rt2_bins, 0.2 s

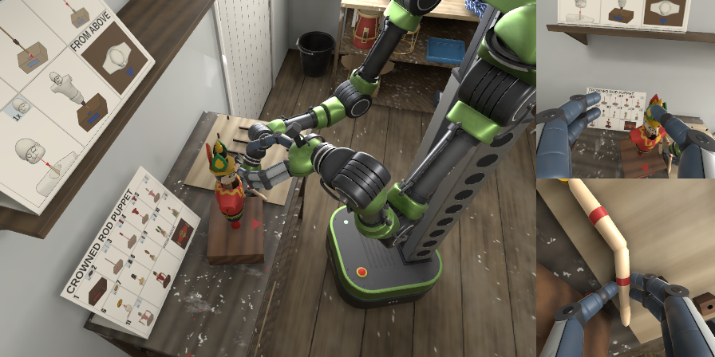R 602 -48 776, -1 -2 -100, -72 -70 2, 13, tips 0 -18 145, 12 13 147, -12 11 147. L 603 262 1307, 89 -33 -31, -35 -93 -4, 68, tips 0 43 145, 12 -42 147, -12 -42 147. Base. Camera 618 745 1877, -6 -60 -80, -99 14 -4

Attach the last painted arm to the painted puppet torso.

0 128 128 128 128 128 128 255 128 136 124 128 123 126 128 122 125 128 128 128 128 128 128 117 128 128 128 128 128 128 128 128 128 128 128 128
